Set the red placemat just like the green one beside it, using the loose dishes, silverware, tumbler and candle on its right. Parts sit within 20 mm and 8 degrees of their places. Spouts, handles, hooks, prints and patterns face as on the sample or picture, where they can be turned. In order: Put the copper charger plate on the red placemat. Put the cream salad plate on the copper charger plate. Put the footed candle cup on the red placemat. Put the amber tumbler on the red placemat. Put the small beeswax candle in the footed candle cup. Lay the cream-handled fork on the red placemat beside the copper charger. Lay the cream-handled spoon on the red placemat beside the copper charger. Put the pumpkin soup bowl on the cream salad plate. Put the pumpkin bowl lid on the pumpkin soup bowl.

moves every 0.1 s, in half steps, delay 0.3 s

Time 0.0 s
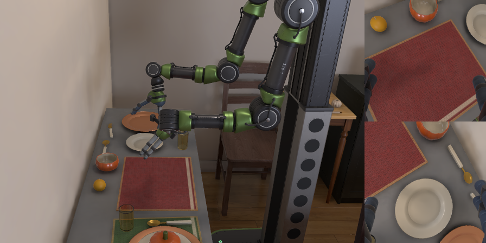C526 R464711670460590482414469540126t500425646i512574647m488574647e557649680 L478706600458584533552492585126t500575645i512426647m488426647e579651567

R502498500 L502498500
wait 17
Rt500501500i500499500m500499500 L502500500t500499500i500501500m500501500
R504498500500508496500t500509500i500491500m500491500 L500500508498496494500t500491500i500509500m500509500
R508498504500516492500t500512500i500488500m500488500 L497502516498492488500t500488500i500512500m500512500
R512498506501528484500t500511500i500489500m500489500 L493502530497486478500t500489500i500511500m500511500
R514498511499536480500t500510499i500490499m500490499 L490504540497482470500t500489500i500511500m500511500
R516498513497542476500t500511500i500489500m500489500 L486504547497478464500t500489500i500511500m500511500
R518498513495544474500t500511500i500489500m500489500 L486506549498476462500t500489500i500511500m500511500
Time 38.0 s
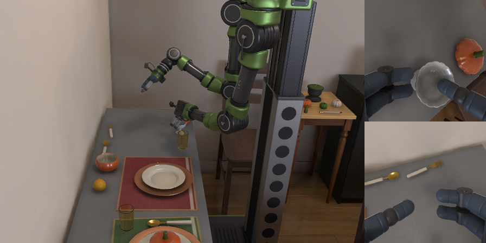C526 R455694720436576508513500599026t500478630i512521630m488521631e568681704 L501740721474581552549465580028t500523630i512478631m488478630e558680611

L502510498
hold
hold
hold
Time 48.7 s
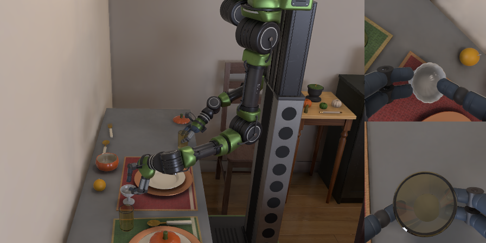C526 R508745686437577507512500599047t500468630i512532632m488532631e617662726 L456733564442581501453465581027t500523629i512478631m488478630e569682596

R494462496500494500500 L486454509488508494500t500520515i500480515m500479516
R471448479500488500500 L457444532482512489500t500519516i500484514m500484515
R442448460500482500500 L426452555477516485500t500512511
R410460438500476500500 L399476576471518483500t500505504i500495504m500495504
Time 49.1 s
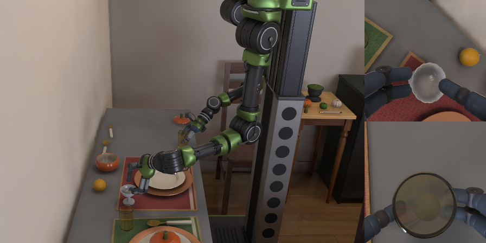C526 R508745686437577507512500599047t500468629i512532631m488531631e617662726 L456732564442581500453466581036t500527630i512474631m488475631e569682596

R391474426500474500500 L384500585469518483500
R379486419500472500500 L380518589469520485500
R375492415500470500500 L382528589469520485500
R375492415500470500500 L395534582471518487500
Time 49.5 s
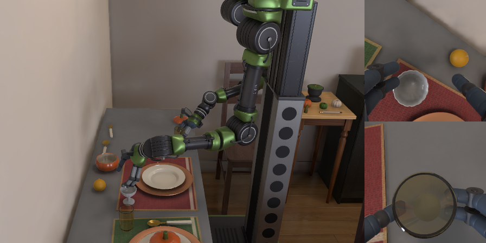C526 R501737681436577502504500600047t500468629i512532631m488531631e614665723 L447725570448585495457479588071t500546645i512457645m488457646e562681593

R377492413500470500500 L413540571474516489500
R379492415500470500500 L442546550478512493500
R381492417500472500500 L467546531484510495500
R389494423498474500500 L485534513
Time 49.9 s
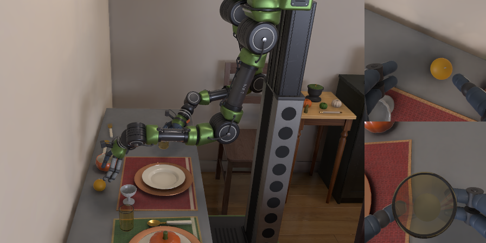C526 R481736668437577493488500599047t500468629i512532631m488531631e595675717 L428729583455588485466498594074t500546645i512455647m488454647e545678591

R401496432498476500500
R418506443500480500500 L500504502498502500500
R436518455500482500500
R459528470500486500500
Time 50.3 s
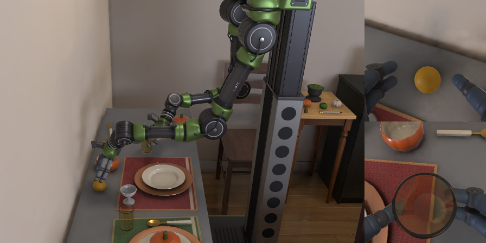C526 R462735654439577483473500596047t500468629i512532631m488531631e573681710 L420736589457588479471509595074t500546646i512455647m488454647e535675593

R479530485500490500500
R492522494
hold
hold
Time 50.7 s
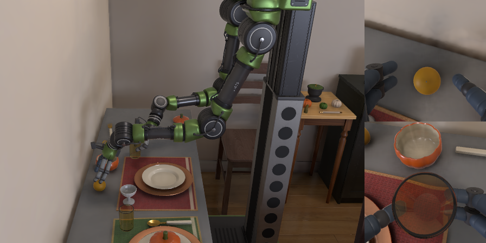C526 R451738646441577477463500593047t500468629i512532631m488531631e558681704 L420737590457588478472510596074t500546646i512455647m488454647e535675593

hold
hold
R502506502 L502516500
R502516502 L502534500
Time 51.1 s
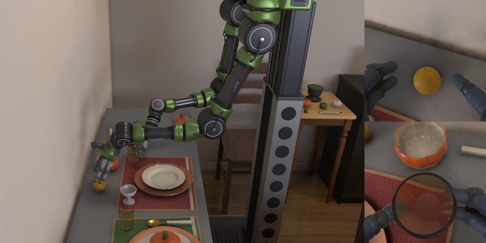C526 R450741645441577475461500592047t500468629i512532631m488531631e556681704 L420737590457588478472510596074t500546646i512455647m488454647e535675593

R502520502 L504550500
R502520500 L504556500502500500500
L504556500
L502550500
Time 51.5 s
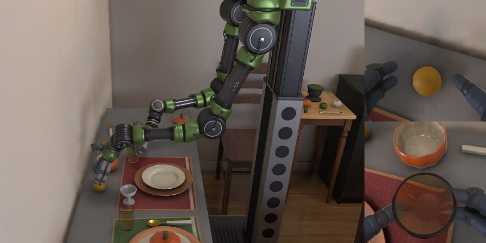C526 R450742645441577475461500592047t500468629i512532631m488531631e555681703 L420740590457588478472510596074t500546646i512455647m488454647e534675593

L502540500
L502530500
hold
hold
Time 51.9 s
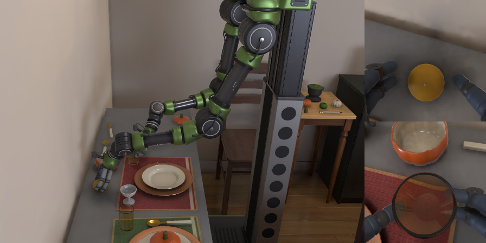C526 R450744645441577475461500592047t500468629i512532631m488531631e555681703 L420749590457588479472509596074t500546646i512455647m488454647e532674592

hold
hold
Rt500505498i500495498m500496498 Lt500496496i500504496m500504497
Rt500502500i500498500m500498500 Lt500495495i500505495m500504496
R502496500t500499500i500501501m500501500 Lt500494493i500506493m500505494
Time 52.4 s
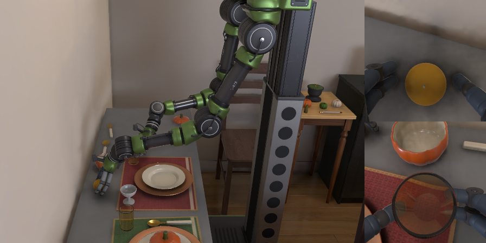C526 R450744645441577475461500592047t500468629i512532631m488531631e555681703 L420752590457588479472509596074t500546645i512455647m488454647e531673592

R502490500t500498502i500502504m500502502 Lt500495493i500505493m500505493
R502470502t500497504i500503505m500504504 Lt500496493i500504493m500504493
R502448502t500496506i500504506m500505505 Lt500495493i500504493m500504493
R502426502t500489514i500511512m500508513 Lt500495493i500504493m500504493
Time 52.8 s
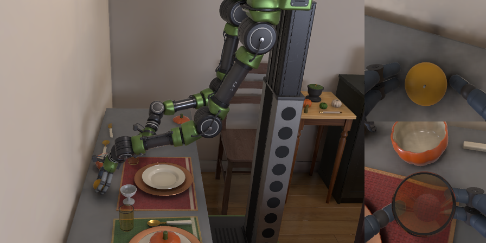C526 R450744645441577475461500592049t500466630i512533632m488532631e555681703 L420752590457588479472509596063t500540640i512461641m488460642e531673592

R502416500t500490512m500507511 Lt500495495i500505495m500505494
R502422500i500507507 Lt500495497i500505497m500505496
R502436500t500497503m500505504 Lt500495499i500505499m500505498
R502458500 Lt500501500i500505500m500501500
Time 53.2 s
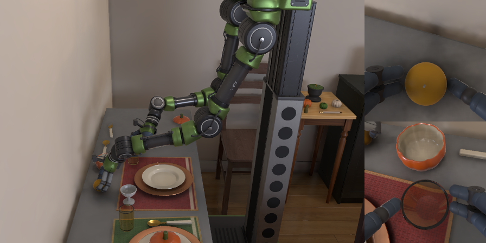C526 R450736645441577475461500592066t500458640i512542642m488540641e556681704 L420752590457588479472509596050t500534631i512467632m488466633e531673592

Rm500503501 Lt500498500i500501500
Lt500495498i500502499m500502499
Lt500491496i500503498m500504498
Lt500491496i500505498m500505498
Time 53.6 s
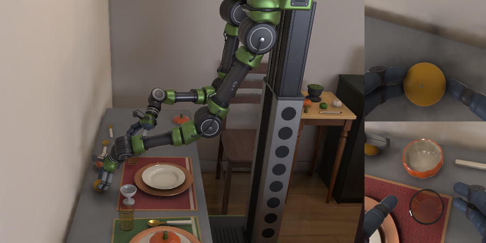C526 R450727645441577475461500592076t500453646i512546646m488546647e557681704 L420752590457588479472509596045t500533630i512471631m488469631e531673592

Lt500492497i500506498m500506498
hold
hold
hold
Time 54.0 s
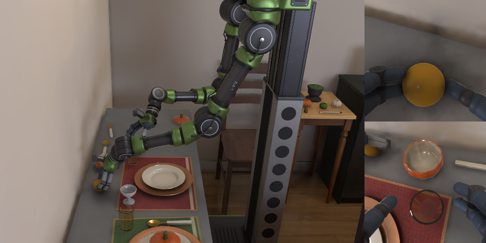C526 R450726645441577475461500592076t500453646i512546646m488546647e557681704 L420752590457588479472509596043t500530628i512471630m488469631e531673592

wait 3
R500486502500506498500t500508493i500491491m500492492 L502480500
R498476508500516494500t500512487i500488486m500488487 L504462500
R489470522502528490500t500513485i500487485m500487485 L506434498
R480476539505536486500t500511489i500489491m500489490 L514412495
R472488553505542484500t500511494i500491496m500490495 L531398483
R468500561503546482500t500501500i500500499m500500499 L551398468
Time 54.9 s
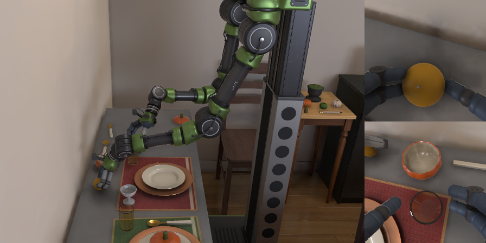C526 R449724645442578478465501594056t500462637i512535637m488536638e557681704 L421749590457588479472509596043t500530628i512471630m488469631e532674592

R465510565503548482500t500503500i500497500m500497500 L576414453
R465514565501548482500t500502499m500498499 L594434440
R465516567501548482500t500506497i500495499m500495499 L605456436
R463516567499548482500t500502499i500499500m500499500 L605472434
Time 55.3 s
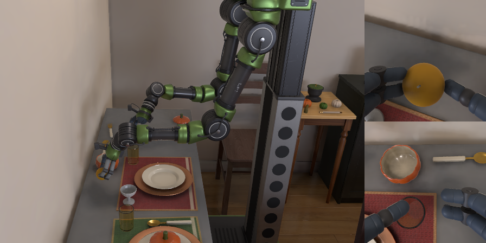C526 R445723654446584492487501599040t500471630i512528631m488528631e555681703 L425734587457588479472509596043t500530628i512471630m488469631e539676592

R463516567499548482500t500504499i500498499m500498500 L596486440
R463518567497548482500t500499501i500500501m500500501 L586496447
R463518567495548484500t500502500i500498500m500498500 L570508457
R463518567495548484500t500499501i500500501m500499500 L555520466
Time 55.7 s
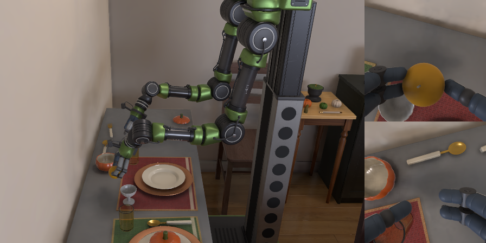C526 R439726664454589505513501599033t500475628i512525630m488525630e551681703 L441727577457588479472509596043t500530628i512471630m488469631e552680592

R463516567493546484500 L537526479t500494499i500507498
R465516569493546484500 L520528489
R465518569491548484500 L510520496
R463518569491548486500
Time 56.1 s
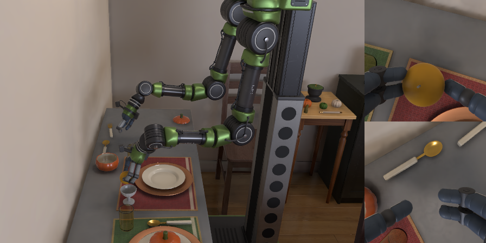C526 R433729675466593514539501592031t500476629i512524631m488524631e544680702 L452729570457588479472509596043t500530628i512471630m488469631e562681593

R463518569489548486500
R463516569488548488500
R465516569486548487500
R465518569486548489500
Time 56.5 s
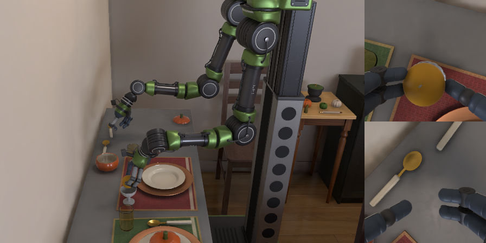C526 R427732685478596516561500579032t500475629i512524631m488524630e537678702 L454732569457588479472509596043t500530629i512471630m488469631e564681594

R465518569486546489500
R465520569486546491500
R467522567484546491500
R469526563484546493500
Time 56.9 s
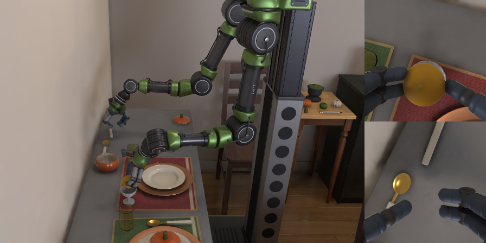C526 R421735696489599513580501561032t500475629i512524631m488524630e529675704 L454732569457588479472509596043t500530629i512471630m488469631e564681594

R474530553484542495500
R480534541486536495500
R489534526490530498500
R495530514492522498500 L502500500
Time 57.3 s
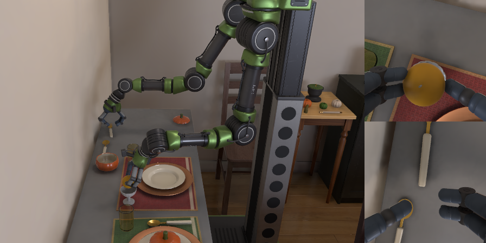C526 R416739706497600506592500539032t500475629i512524631m488524630e521671707 L454732569457588479472509596043t500530629i512471630m488469631e564681594

R500520506496514500500
hold
L502498500
R502500500
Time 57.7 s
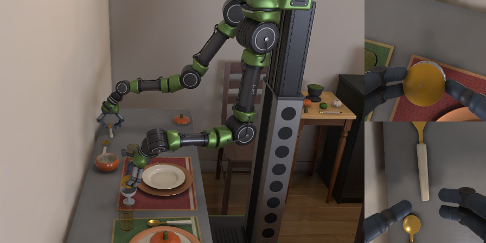C526 R414745710499600501597500523032t500475629i512524631m488524630e516669709 L454732569457588479472509596043t500530629i512471630m488469631e564681594

hold
hold
R502516500 L502510500
R500536500500500498500 L502522500
R502550500 L502532500
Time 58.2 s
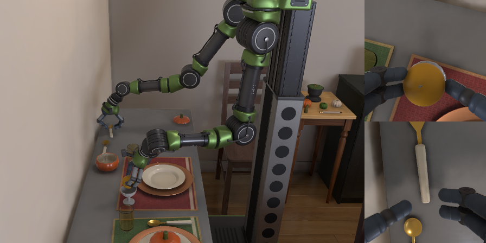C526 R414746710499600500598501521032t500475629i512524631m488524630e515668709 L454732569457588479472509596043t500530629i512471630m488469631e564681594

R500552500 L502532500
R502544500 L502528500
R502534500 L502520500
R502520500 L502512500
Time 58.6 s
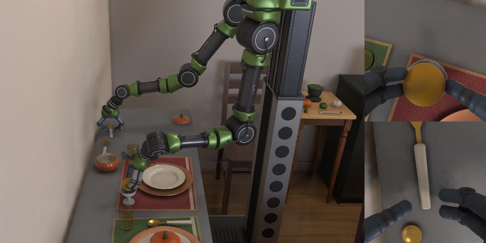C526 R414751710500600500598500522032t500475629i512524631m488524630e513667709 L454736569457588479472509596043t500530629i512471630m488469631e564681594

hold
hold
hold
hold
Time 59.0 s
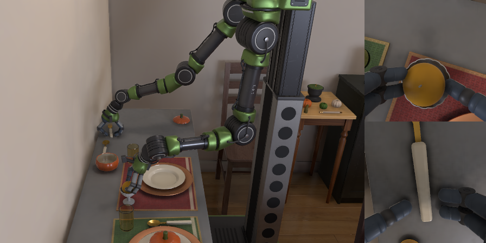C526 R413757710500600500598500522032t500475629i512524631m488524630e509665709 L453739569457588479472509596043t500530629i512471630m488469630e563681594

Rt500505500i500494499m500495500 Lt500496499i500503499m500503499
L502500500t500500501i500501500m500501500
R504500500m500495500 Lt500502500i500499500m500499500
Rt500504501i500495500m500495500 L502494500t500503501i500497500m500497503
Rt500504500i500495500m500495500 L502478500t500504503i500496502m500496505
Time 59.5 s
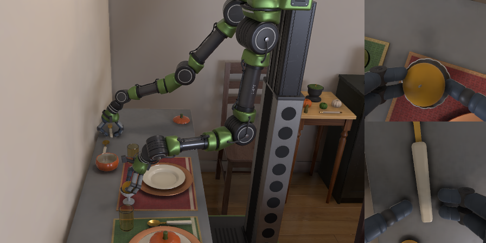C526 R413757710500600500598500522028t500477629i512522631m488522630e509664709 L453739569457588479472509596043t500530629i512471630m488469631e563681594

Rt500504500i500495500m500495500 L502456502
Rt500505500i500495500m500495500 L502436502t500503503i500497503m500499501
Ri500495500m500495500 L502428500t500501501m500501499
Rt500499501i500495500m500495500 L502432500
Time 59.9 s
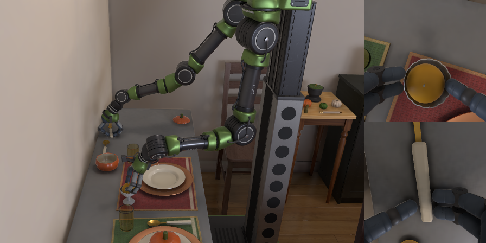C526 R413757710500600500598500522017t500482629i512516630m488516630e509664709 L453737569457588479472509596050t500534631i512468632m488465634e563681594

Rt500501499i500499499m500499499 L502444500
Rt500504498i500498498m500498498 L502464500
Rt500507496i500497497m500497497
hold
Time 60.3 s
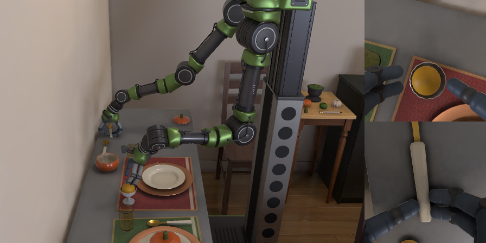C526 R414757710500600500598500522011t500484629i512512631m488512631e509664709 L454727569457588479472509596053t500535633i512465634m488466634e564681594

Rt500506497i500495498m500495498
hold
hold
hold
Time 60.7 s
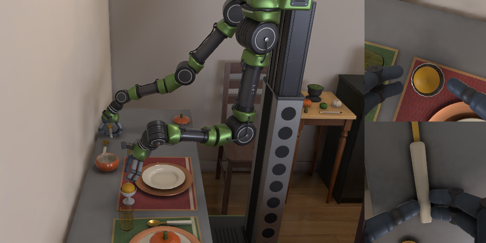C526 R414757710500600500598500522010t500486628i512512630m488513630e509664709 L453724569457588479472509596053t500535633i512465634m488466634e563681594

hold
R500496500
L502500500
hold
hold
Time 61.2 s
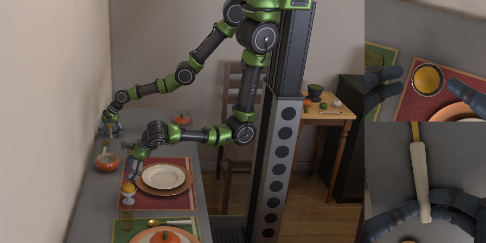C526 R414757710500600500598500522010t500485628i512512630m488512630e509664709 L454724569457588479472509596053t500535633i512465634m488466634e563681594

R504480500500498500500 L513488486500496502500
R510460494500494500500 L523476471500492506500
R529444477500490500500 L540458450500486510500
R550436456500484500500 L553444434502482512500
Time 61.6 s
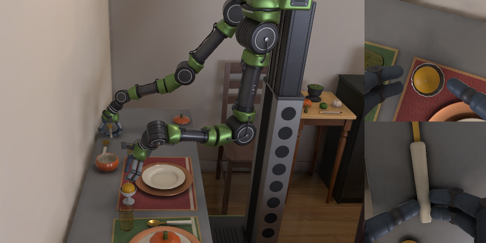C526 R413757710500600500598500522010t500485628i512512630m488512630e509664709 L454724569457588479472509596053t500535633i512465634m488466634e563681594

R575442431500480500500 L563436420501480514500
R592452414500476500500 L567432415501478514500
R602464404500474500500 L568430413499476516500
R604470400500474500500 L568430411497476516500
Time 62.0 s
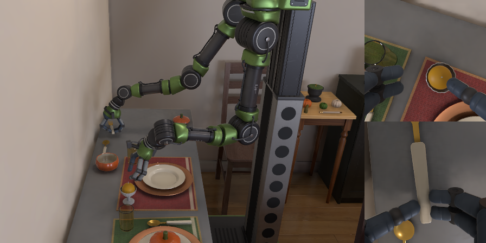C526 R418749707500600500596500527010t500486628i512512631m488512630e516669708 L459718561455586476465507593053t500535633i512465634m488466634e567682595

R604472398498474500500 L567430415497476514500
R606472398498474498500 L563432418497478514500
R606472398498474498500 L557440428498480512500
R606472400500472500500 L551448436498482512500
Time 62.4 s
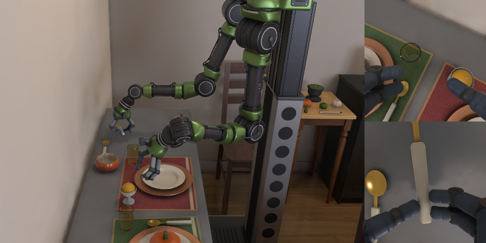C526 R433743692500600501592500540010t500486628i512512631m488512630e533677705 L470707547451582470453504588053t500535633i512465634m488466634e572681598

R606472400500472500500 L540458450498486508500
R606472400500472500500 L532468461498488506500
R604470398498474498500 L521478475
R602470398498474498500
